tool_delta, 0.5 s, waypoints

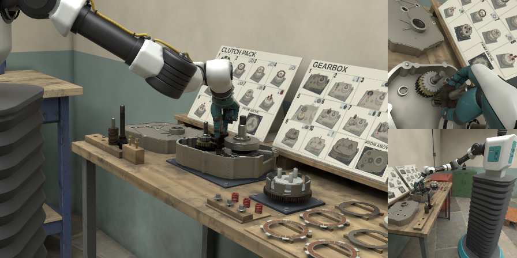R 90 426 1758, 0 100 -1, 25 1 97, 45, tips 14 16 124, 23 76 125, 6 76 125, -10 43 56, -22 41 51. Base. Camera 534, 1 23 97, 100 -3 0

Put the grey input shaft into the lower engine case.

R500500515500500500485t502532491i498485497m500483495r500499500l501499501 B500501500
